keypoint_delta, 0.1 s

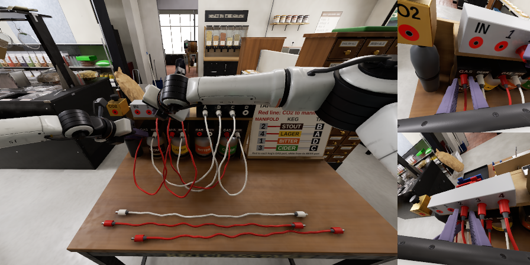R -156 241 473, -42 57 71, 82 58 2, 27. L -253 351 477, 25 66 71, 94 -34 -1, 27. Base. Head 0 35. Camera 533, 0 57 82, 100 0 0

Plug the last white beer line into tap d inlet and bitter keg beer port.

R504495494 L498497494 B500500500
